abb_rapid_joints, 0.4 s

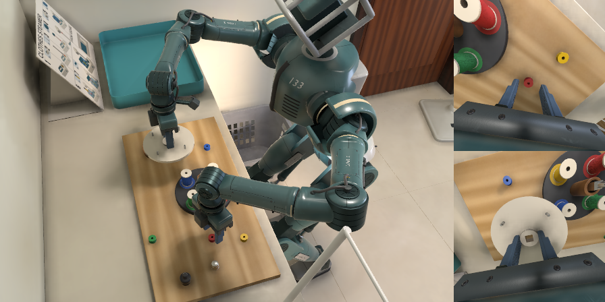R joints 107 8 -96 73 -73 91 -115, 492 14 129, 0 1 -100, -1 100 1, 35. L joints 117 60 -119 104 -79 82 -120, 446 314 55, 0 0 -100, -35 94 0, 43. Torso joints 260. Base. Camera 602 914 1045, -21 -64 -74, -95 31 0
T_ROB_R: MoveAbsJ [106.7,7.6,-95.6,73.3,-73.2,91.3,-115.4], vmax, fine, tool0;
T_ROB_R: g_MoveTo 34.9;
T_ROB_L: MoveAbsJ [116.6,60.4,-118.8,104.4,-79.0,81.7,-119.7], vmax, fine, tool0;
T_ROB_L: g_MoveTo 42.8;
Set_torso [260.4];
Set_base [0.0,0.0,0.0];

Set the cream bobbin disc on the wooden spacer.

T_ROB_R: MoveAbsJ [109.1,-4.4,-92.6,66.8,-70.8,93.4,-109.1], vmax, fine, tool0;
T_ROB_R: g_MoveTo 25.8;
Set_base [-0.2,0.0,0.0];
